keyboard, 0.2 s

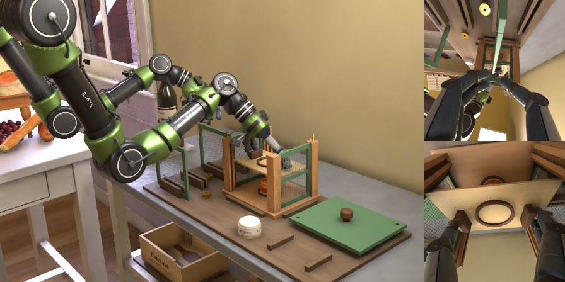R 129 549 1364, 35 90 26, -61 0 79, 126, tips 0 -72 147, 12 73 147, -12 72 147. L -24 479 1544, 47 64 -61, 79 0 61, 18, tips 0 18 145, 12 -17 146, -12 -17 147. Base. Camera 688, -2 34 94, 100 6 0

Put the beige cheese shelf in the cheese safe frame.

R> r9 w1 x1 L> x1
